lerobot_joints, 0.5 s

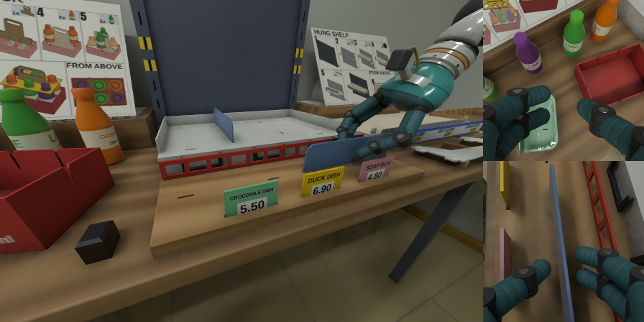R joints 5 80 18 119 -72 70 -156, 387 -323 35, 16 56 -81, 99 -7 14, 22, tips 0 -20 145, 12 19 147, -12 19 147. L joints 85 131 -54 118 -48 57 -113, 431 389 249, 47 -32 -82, -57 -82 -1, 24, tips 0 21 146, 12 -20 146, -12 -20 146. Torso joints 404. Base. Head -19 26. Camera 186 -29 141, 85 -29 -44, -32 -95 0
{"right_j1.pos": 5.0, "right_j2.pos": 79.5, "right_j3.pos": 18.1, "right_j4.pos": 118.6, "right_j5.pos": -72.2, "right_j6.pos": 70.3, "right_j7.pos": -156.3, "right_grip.pos": 17, "right_thumb_x.pos": 0.0, "right_thumb_y.pos": -20.2, "right_thumb_z.pos": 145.2, "right_index_x.pos": 11.5, "right_index_y.pos": 18.9, "right_index_z.pos": 146.6, "right_middle_x.pos": -11.5, "right_middle_y.pos": 18.9, "right_middle_z.pos": 146.6, "left_j1.pos": 85.5, "left_j2.pos": 131.0, "left_j3.pos": -53.8, "left_j4.pos": 118.1, "left_j5.pos": -47.8, "left_j6.pos": 57.2, "left_j7.pos": -112.9, "left_grip.pos": 19, "left_thumb_x.pos": 0.0, "left_thumb_y.pos": 21.0, "left_thumb_z.pos": 145.6, "left_index_x.pos": 11.5, "left_index_y.pos": -19.8, "left_index_z.pos": 146.4, "left_middle_x.pos": -11.5, "left_middle_y.pos": -19.9, "left_middle_z.pos": 146.4, "t1.pos": 404.1, "forward.pos": 0.0, "left.pos": 0.0, "turn_left.pos": 0.0, "pan.pos": -18.6, "tilt.pos": 26.1}

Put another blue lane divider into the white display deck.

{"right_j1.pos": 4.9, "right_j2.pos": 79.5, "right_j3.pos": 18.1, "right_j4.pos": 118.6, "right_j5.pos": -72.2, "right_j6.pos": 70.4, "right_j7.pos": -156.3, "right_grip.pos": 5, "right_thumb_x.pos": 0.0, "right_thumb_y.pos": -12.6, "right_thumb_z.pos": 145.2, "right_index_x.pos": 11.5, "right_index_y.pos": 9.6, "right_index_z.pos": 146.7, "right_middle_x.pos": -11.5, "right_middle_y.pos": 9.6, "right_middle_z.pos": 146.7, "left_j1.pos": 85.5, "left_j2.pos": 131.0, "left_j3.pos": -53.8, "left_j4.pos": 118.1, "left_j5.pos": -47.8, "left_j6.pos": 57.2, "left_j7.pos": -112.9, "left_grip.pos": 19, "left_thumb_x.pos": 0.0, "left_thumb_y.pos": 21.0, "left_thumb_z.pos": 145.6, "left_index_x.pos": 11.5, "left_index_y.pos": -19.8, "left_index_z.pos": 146.3, "left_middle_x.pos": -11.5, "left_middle_y.pos": -19.5, "left_middle_z.pos": 146.4, "t1.pos": 404.0, "forward.pos": 0.0, "left.pos": -0.1, "turn_left.pos": 0.0, "pan.pos": -18.6, "tilt.pos": 26.1}
